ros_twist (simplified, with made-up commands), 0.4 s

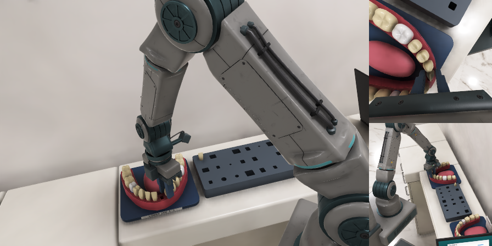R 501 -16 62, 0 0 -100, -98 21 0, 22. Base. Camera 78 379 627, 54 -66 -52, -81 -58 -11

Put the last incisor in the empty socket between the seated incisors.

twist: {linear: {x: 0.000, y: -0.019, z: 0.093}, angular: {x: 0.00, y: 0.00, z: -0.04}}
gripper: {position: 0.022}
cmd_vel: {linear: {x: 0.000, y: 0.000}, angular: {z: 0.000}}
